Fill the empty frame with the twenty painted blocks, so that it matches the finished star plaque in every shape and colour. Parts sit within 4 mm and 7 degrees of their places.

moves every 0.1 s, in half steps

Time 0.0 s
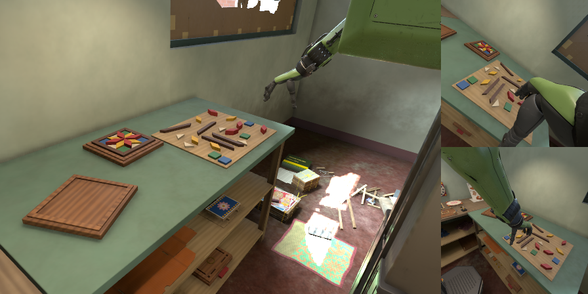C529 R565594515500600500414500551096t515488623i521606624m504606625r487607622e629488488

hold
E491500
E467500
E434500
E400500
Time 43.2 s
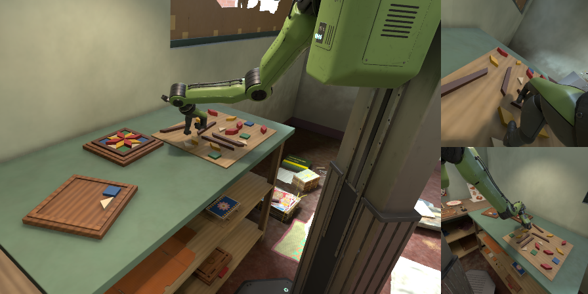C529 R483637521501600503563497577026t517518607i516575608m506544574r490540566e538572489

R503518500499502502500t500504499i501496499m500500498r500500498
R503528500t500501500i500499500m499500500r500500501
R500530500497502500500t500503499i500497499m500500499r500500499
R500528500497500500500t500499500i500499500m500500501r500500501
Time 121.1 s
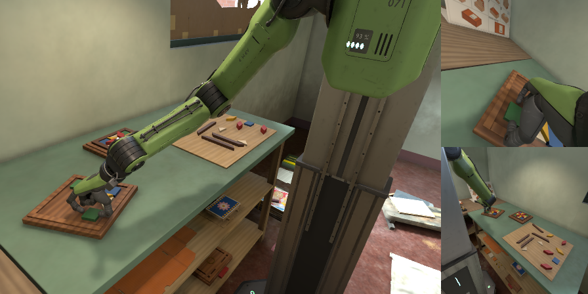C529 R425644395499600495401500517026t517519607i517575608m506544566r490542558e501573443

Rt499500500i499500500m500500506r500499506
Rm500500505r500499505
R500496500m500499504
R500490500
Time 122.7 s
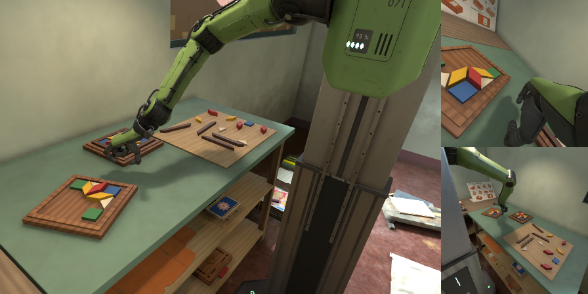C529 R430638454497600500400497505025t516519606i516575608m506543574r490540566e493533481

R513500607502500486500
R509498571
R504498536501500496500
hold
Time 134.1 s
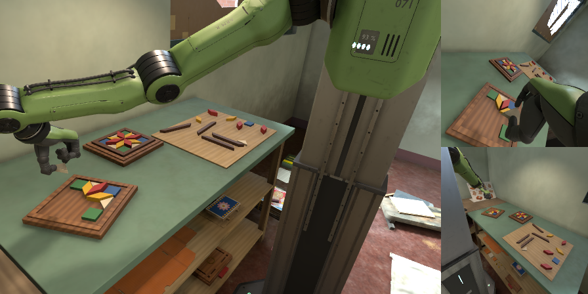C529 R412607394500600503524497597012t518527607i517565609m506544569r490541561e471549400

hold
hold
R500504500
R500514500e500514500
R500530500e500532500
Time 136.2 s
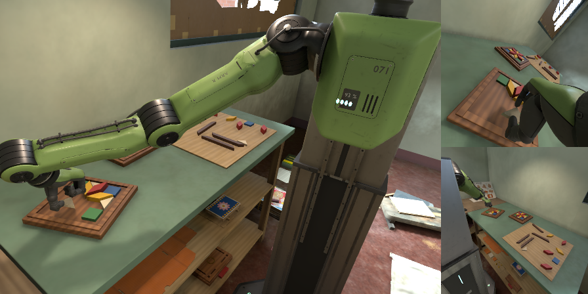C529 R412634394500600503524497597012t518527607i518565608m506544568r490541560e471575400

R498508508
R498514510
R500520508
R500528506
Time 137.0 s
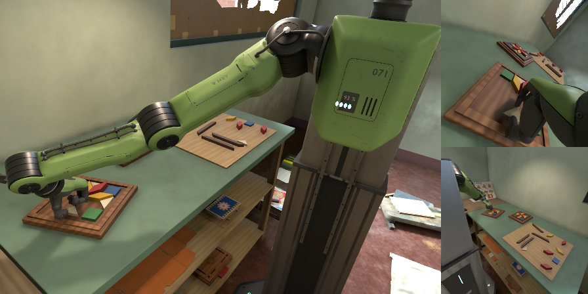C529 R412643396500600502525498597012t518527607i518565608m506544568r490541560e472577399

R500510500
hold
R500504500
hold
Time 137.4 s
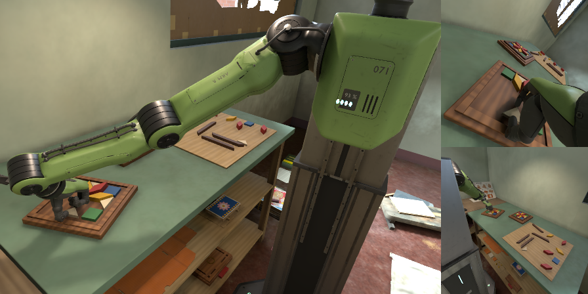C529 R412644396499600501524499597012t518527607i518565608m506544568r490541560e472576398

R500502500500500500500
hold
hold
hold
Ri500497500
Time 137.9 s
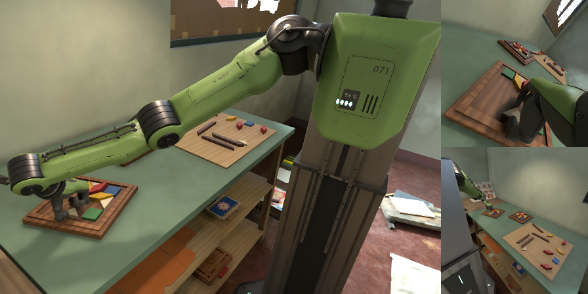C529 R412645396499600501524499597012t518527607i518565608m506544568r490541560e472575398

Rt500501500i500499500
Rt500499500i500501500
Rt500497500i500502499
Rt500496501i500504500
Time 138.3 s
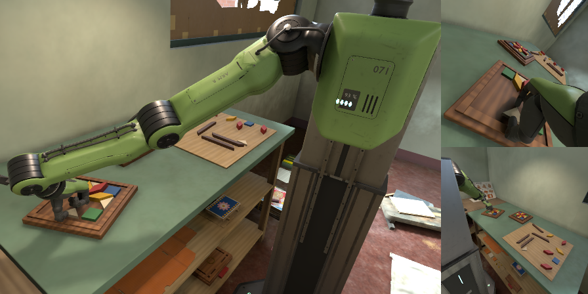C529 R412645396499600501524499597013t518526607i518566608m506544568r490541560e472575398

Rt500498500m500500502r500500502
Rm500500504r500499504
Rt499501499m500500505r500499504
R500498500r500500503
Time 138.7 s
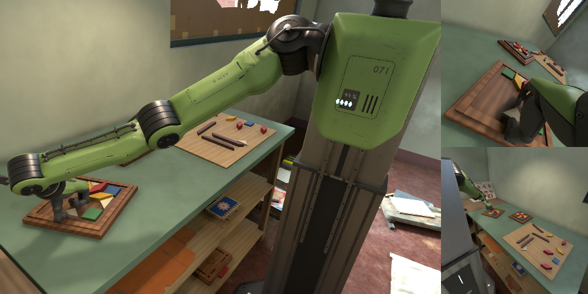C529 R412645396499600501524499597017t517524607i517569608m506543572r490540564e472575398

R500492500m500500502r500500502
R500486500502500498500m500500501
R502478500
R498472500502498500500
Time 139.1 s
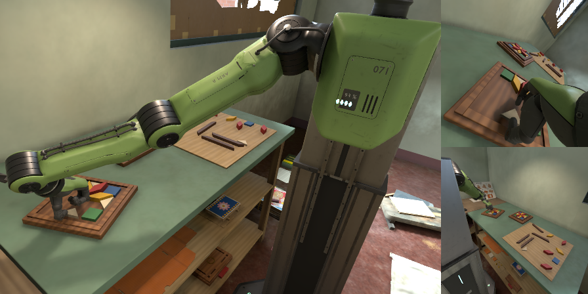C529 R412643396500600502524498597017t517524607i517569608m506543574r490540566e472575398

R480474513502486510500
R461480527503472520500
R446490544503458530500
R436496550505448536500
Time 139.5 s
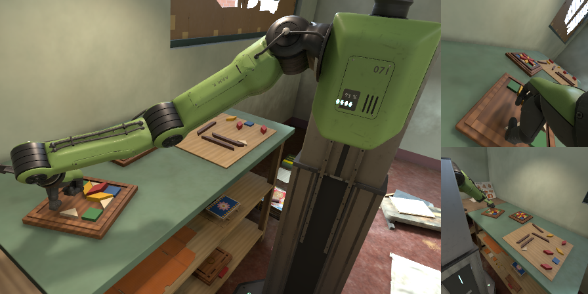C529 R405638401487599503507498600016t517524607i517569608m506543574r490540566e473580409

R430498557508442540500
R430498561508440542500
R436498564510438540500
R442496566509436536500
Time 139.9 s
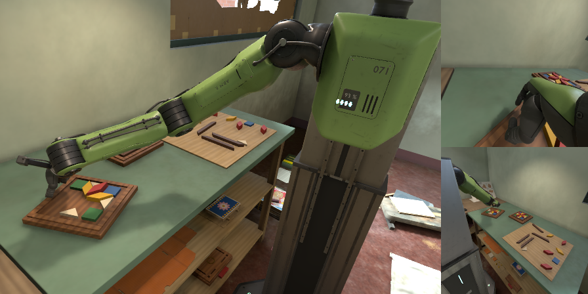C529 R390637413460592497467489594016t517524607i517569608m506543574r490540566e477583432

R455494570511436530500
R469494573513434522500
R485494579516432511500
R497494582520432499500
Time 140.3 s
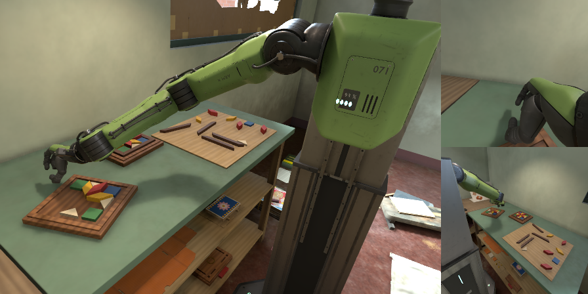C529 R382636428451586484432473568016t517524607i517569608m506543574r490540566e479570455

R505496586526434487500
R509500588529438477500
R515506589531444471500
R522510593533446469500
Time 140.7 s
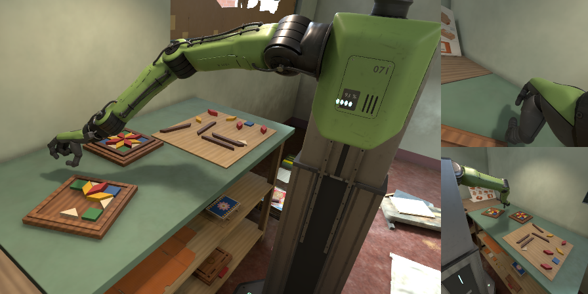C529 R384636445471594484407475526016t517524607i517569608m506543574r490540566e474549464

R530508595533444467500
R541506593531444467500
R553504586523444469500
R563502578513446473500
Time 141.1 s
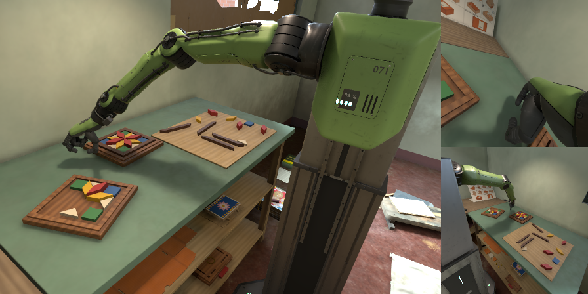C529 R393638464496600498401496484016t517524607i517569608m506543574r490540566e474544464

R567500566501452480500
R564500550493460484500
R543500526492476492500
hold
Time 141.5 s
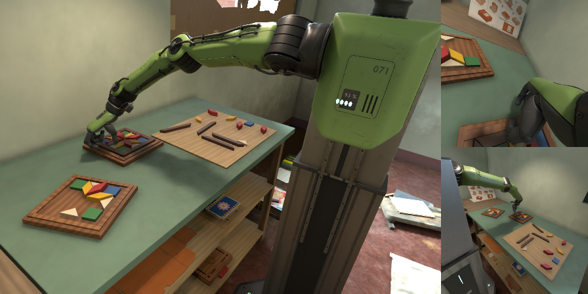C529 R405638476508600497410506457016t517524607i517569608m506543574r490540566e478548468

hold
hold
hold
hold
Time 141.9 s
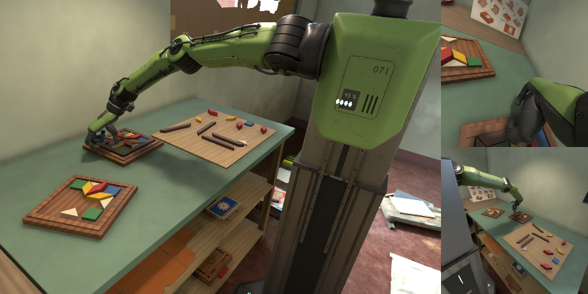C529 R405638475508600497410506457016t517524607i517569608m506543574r490540566e478549468

B500500495
B500500486
B500500474
R502500504 B500500463
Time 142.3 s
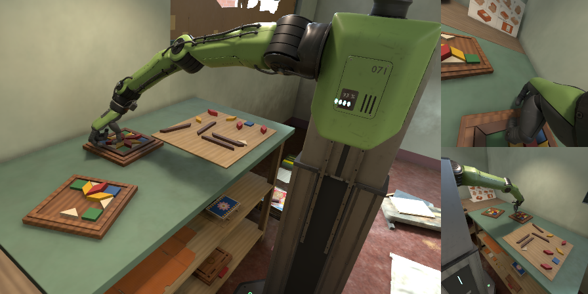C529 R407638481508600496408506460016t517524607i517569608m506543574r490540566e480548472

B500500453
B500500444
R502498502 B500500436
B500500429
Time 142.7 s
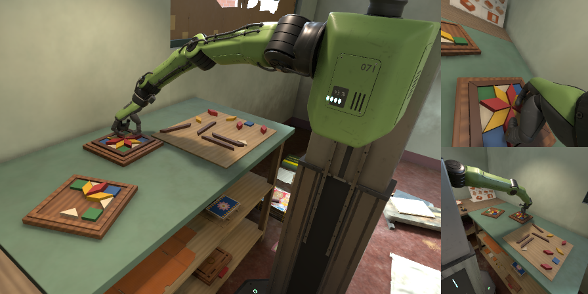C529 R421638508507600495403506474016t517524607i517569608m506543574r490540566e491549487

R502500502 B500500423
B500500420
R502500499 B500500417
B500500415
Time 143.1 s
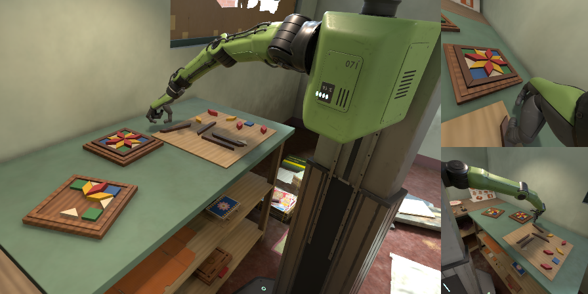C529 R448638543506600494400506497016t517524607i517569608m506543574r490540566e511549507

B500500414
B500500416
B500500419
B500500424
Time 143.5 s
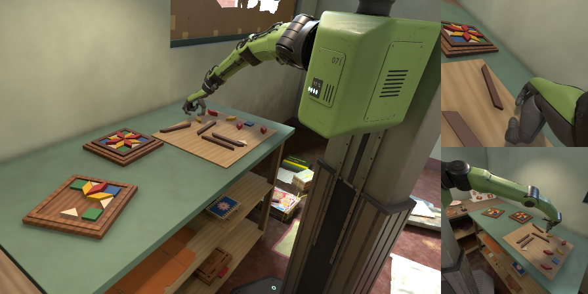C529 R483638572504600492402506521016t517524607i517569608m506543574r490540566e537549522

B500500429
B500500436
B500500444
R499498499 B500500453
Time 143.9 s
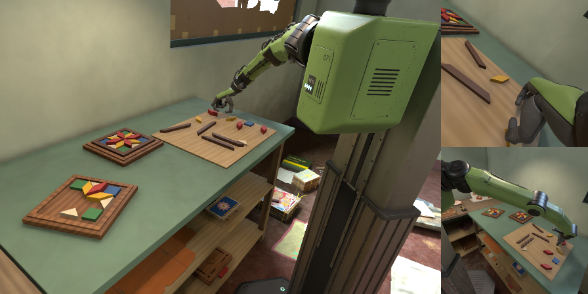C529 R516638588502600492408505538016t517524607i517569608m506543574r490540566e559549529

R497498497 B500500463
B500500474
R497500498 B500500485
R497500498
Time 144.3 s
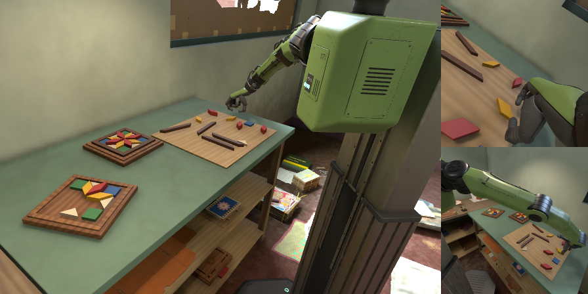C529 R530638593502600491411505546016t517524607i517569608m506543574r490540566e569549531

hold
R498498499
hold
hold
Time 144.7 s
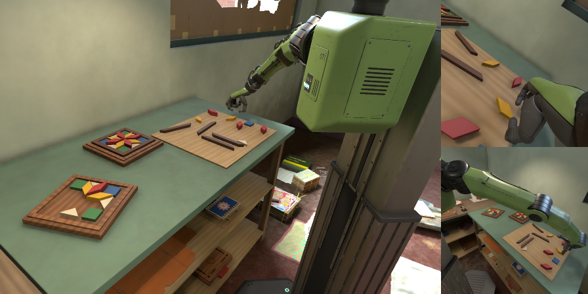C529 R530638593502600491411506546016t517524607i517569608m506543574r490540566e569549531

hold
R489500495t500497500i499504500
R479502492501498498500
R474502492504498498500
R479504492
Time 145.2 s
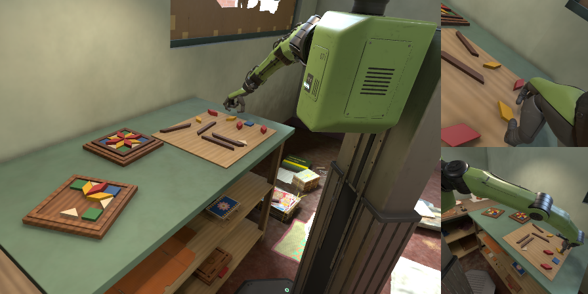C529 R527638592503600493411506545021t517522607i517572608m506543574r490540566e567547532

R486510492503502500500
R493516493503506500500
R496522495507508500500
R500526497509506501500
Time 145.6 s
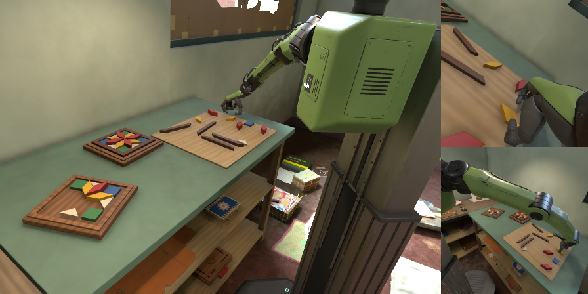C529 R525641591503600494412505547021t517522607i516573608m506543574r490540566e567547532

R500524497508504503500
R501520498508502503500
R500514500506500502500
R500510500506500502500
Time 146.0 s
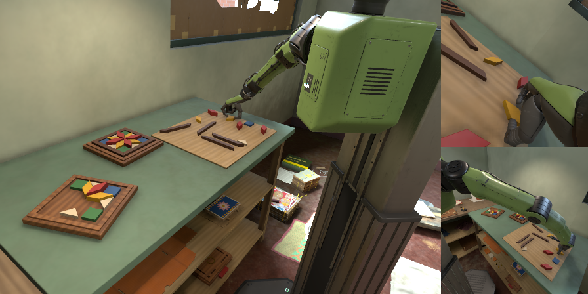C529 R525645591501600500413501550021t517522607i516573608m506543574r490540566e570551531

hold
R501504498
hold
hold
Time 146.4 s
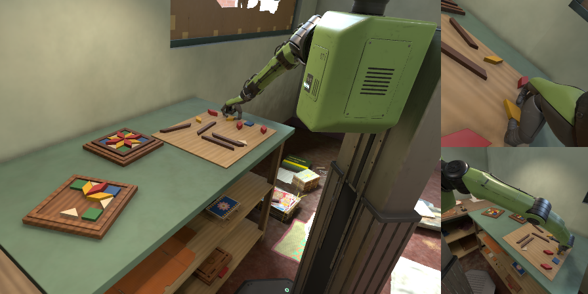C529 R525647591501600502413500550021t517522607i516573608m506543574r490540566e570552530

hold
Rt501505500i501494500
hold
Ri501495500
Ri501495500
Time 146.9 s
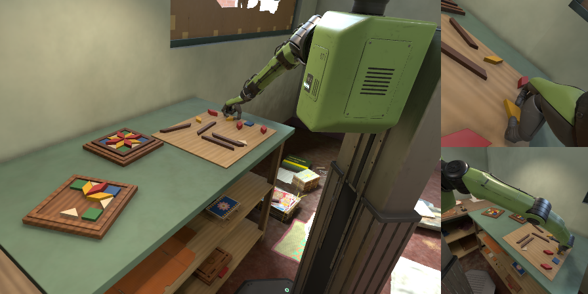C529 R525647591501600502413500550014t518526607i518567608m506543574r490540566e570552530

Ri501495500
Rt500499499i500499499
Rt499500498i500498498
Rt500503498i500497498m500500497r500500497
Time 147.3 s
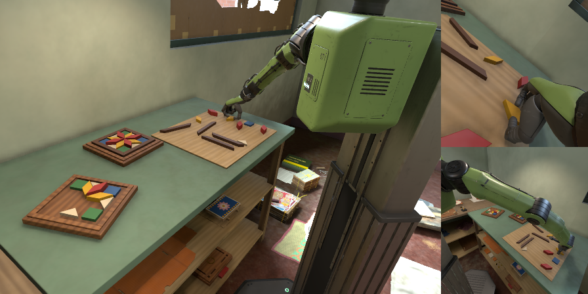C529 R525647591501600502413500550013t517526606i518565607m506543574r490540566e570551530

Rt500502499
Rt500503500i500496499m500500497r500500497
Rm500500497r500500497
Rm500500497
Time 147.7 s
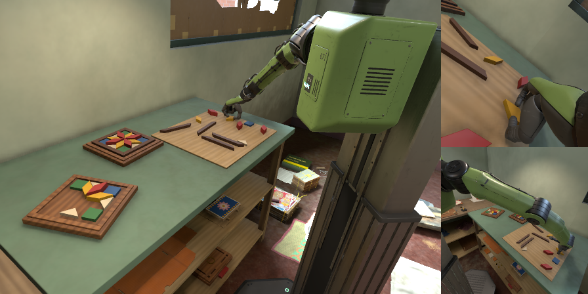C529 R525646591501600502413499550012t517527607i517565608m506544569r490540561e570551530

Ri501495498m500500497r500500497
R500496500
R500482500m500500497r500501498e501484498
R500464500e500468500
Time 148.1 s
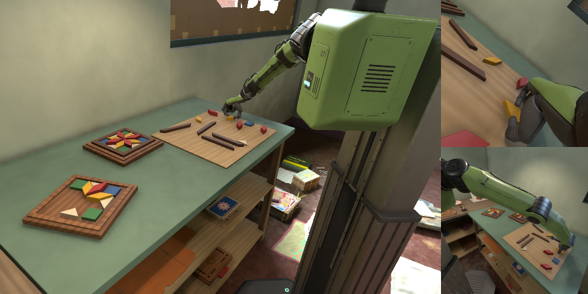C529 R525644592501600502413500550012t518527607i518565608m506544566r490541559e570550530

R500450497e500454500
R500446497t500502498m500501499r500501499e499450502
R500452497e500454500
R501466498e503466500
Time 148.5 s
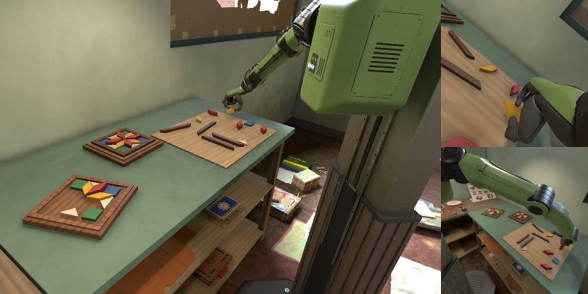C529 R525635591501600502413500550013t518527607i518565608m506544565r490542558e570540531

R501484498
hold
hold
hold
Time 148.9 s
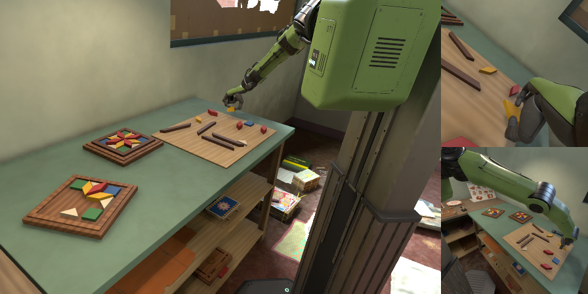C529 R525633591501600502413500550013t518527607i518565608m506545565r490542558e570538531

hold
R483500476494496498500
R466502452487494498500
R448504427483492496500
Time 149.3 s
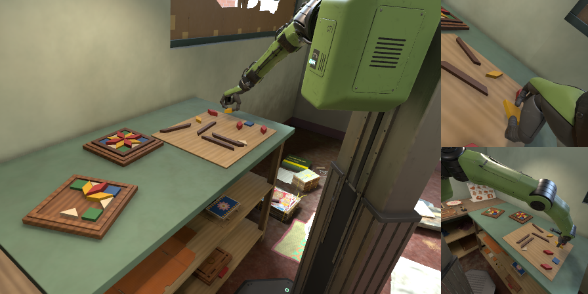C529 R520634585502600496412503548013t518527607i518565608m506545565r490542558e569536531

R442504415482492495500
R439502406480492493500
R443500407483494493500
R449500416485496494500
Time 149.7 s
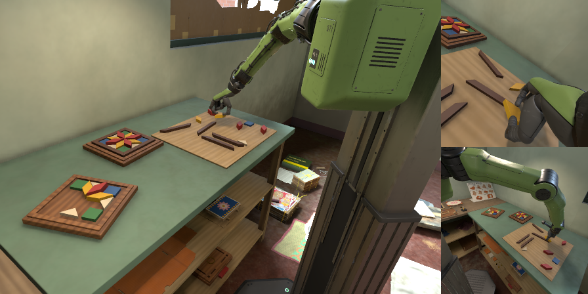C529 R508634566507599484410513542013t518527607i518565608m506545565r490542558e561529533

R460500431488496496500
R478502458
R493500485498500499500
hold
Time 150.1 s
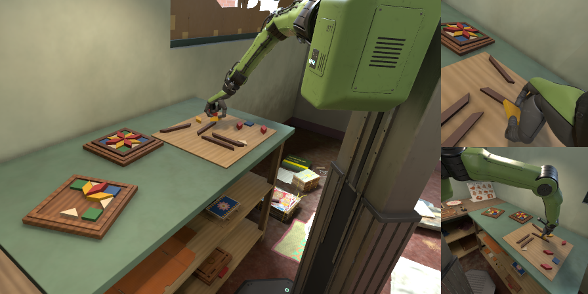C529 R504635558509598480410516540013t518527607i518565608m506545565r490542558e557526533

R500498500
hold
B500500504
B500500512
B500500523
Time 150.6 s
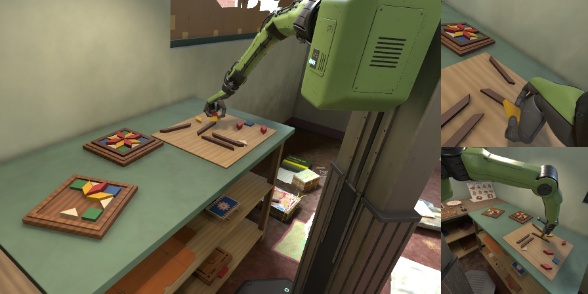C529 R503635558509598480410516540013t518527607i518565608m506545565r490542558e555526532

R498498499 B500500532
R497498498 B500500541
B500500549
B500500557
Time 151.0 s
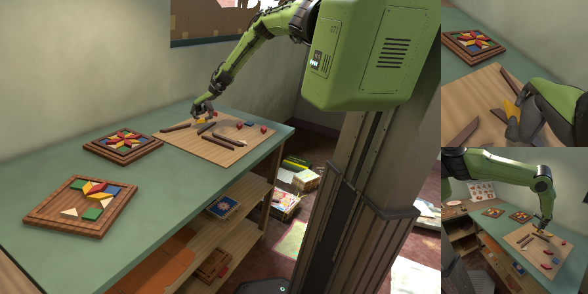C529 R487634547511598481406516529013t518527607i518565608m506545565r490542558e542526528

R500498497 B500500563
Rt499502498 B500500569
B500500574
R499500498500498500500 B500500579
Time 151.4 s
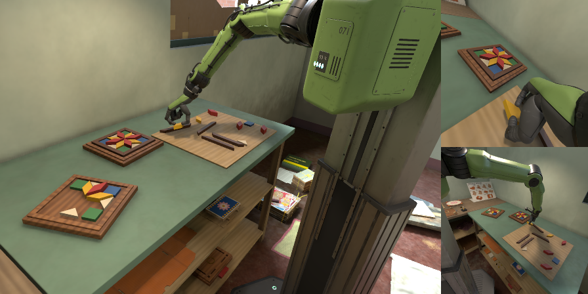C529 R462634525514598484402516511013t518527607i518565608m506545565r490542558e520525517

B500500583
B500500585
B500500588
B500500588
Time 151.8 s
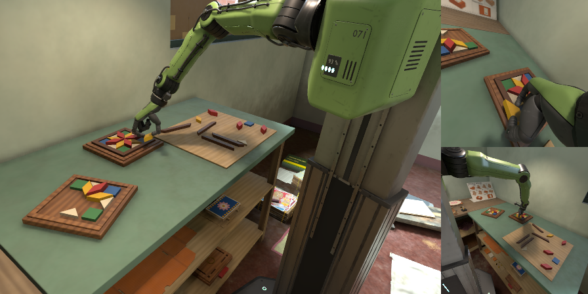C529 R438634492518598488402516486013t518527607i518565608m506545565r490542558e495526498

B500500587
B500500585
B500500582
B500500579
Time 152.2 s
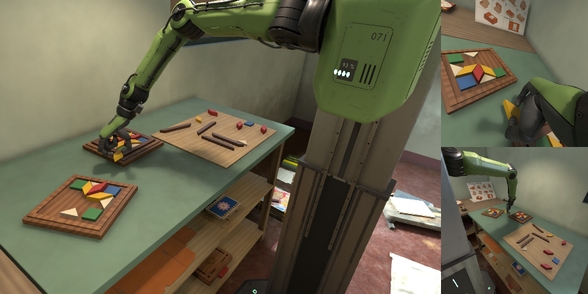C529 R422634454520598493409516463013t518527607i518565608m506545565r490542558e476526474

B500500575
B500500569
B500500562
B500500555
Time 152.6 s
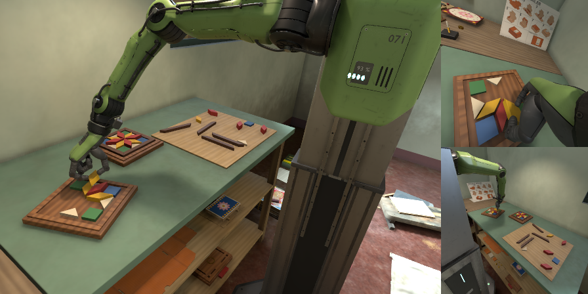C529 R416634420522598497418516446013t518527607i518565608m506545565r490542558e466525450

B500500547
R502500502 B500500538
B500500530
B500500521
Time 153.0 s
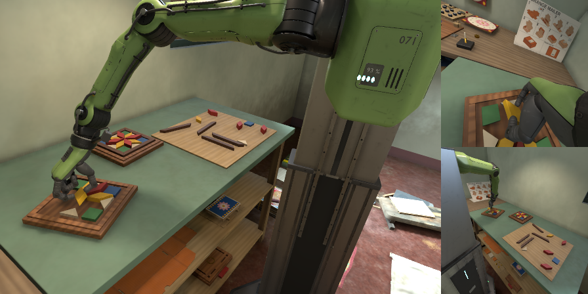C529 R416635400522598499425516436013t518527607i518565608m506545565r490542558e462526436

R500500502 B500500511
R499500504500502500500
hold
hold
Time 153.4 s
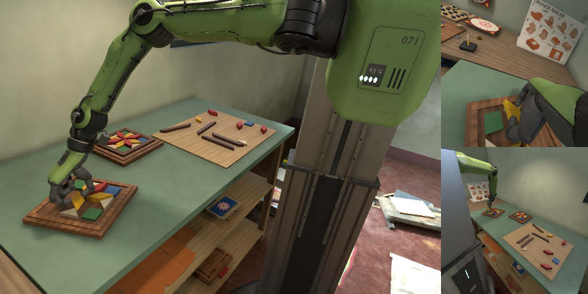C529 R416635397522598500425517435013t518527607i518565608m506545565r490542558e461526434

hold
hold
R501502506502502500500
R501506514504506501500
R501512514505508505500
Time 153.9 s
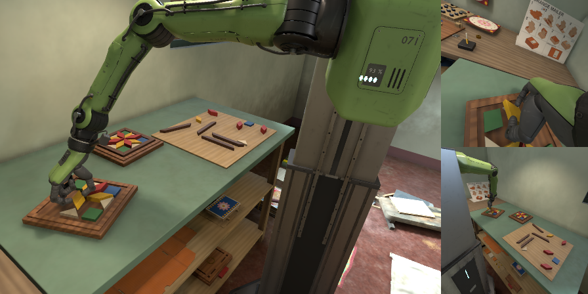C529 R416635399522598501424517437013t518527607i518565608m506545565r490542558e461526434

R504516511506508511500
R507520505505506519500
R506524501500504522500
R504522501495502519500
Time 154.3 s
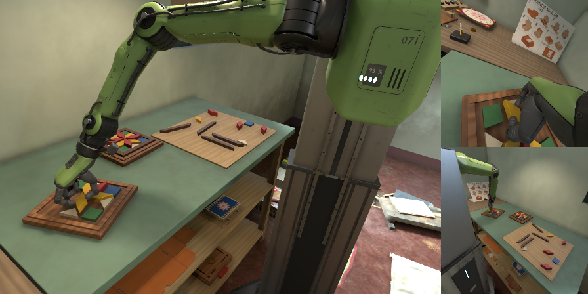C529 R417639400510599502420510441013t518527607i518565608m506545565r490542558e464529438

R504520503494500513500
R502514502495500507500
R502510498
R500506498498500502500
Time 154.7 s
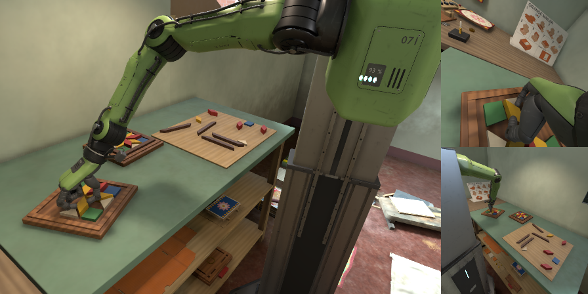C529 R417642400504600499419503441013t518527607i518565608m506545565r490542558e468536444

R500504500500500502500
hold
hold
hold
hold
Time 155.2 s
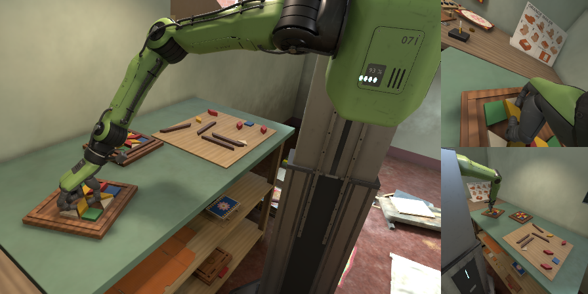C529 R417643400503600498419502441013t518527607i518565608m506545565r490542558e468537444

R500498498
R503498496
hold
hold
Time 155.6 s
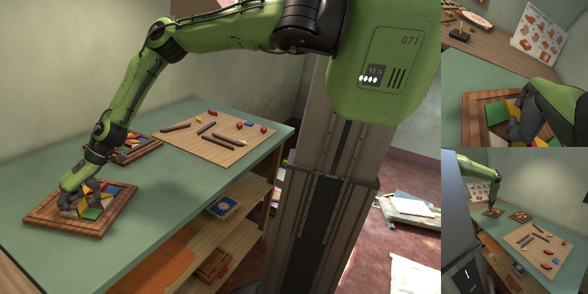C529 R417643400504600498419502441013t518527607i518565608m506545565r490542558e468536444

hold
Rt499501499i500498499
Rt499500500i500499500
Rt500498500i500501500
R500500500t500497500i500503500
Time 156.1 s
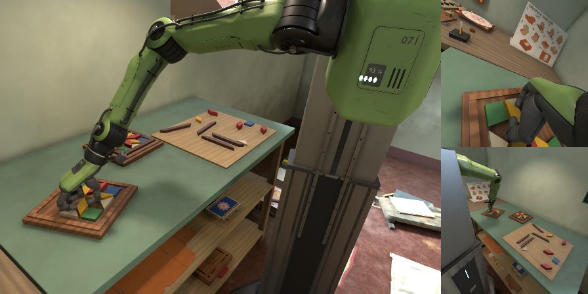C529 R417643400504600498419502441014t517526607i518565608m506545565r490542558e468536444

Rt500496500i499505500
Rt500498500m500499504r500499504
Rm500500506r500499505
Rt500501500m500500506r500499506
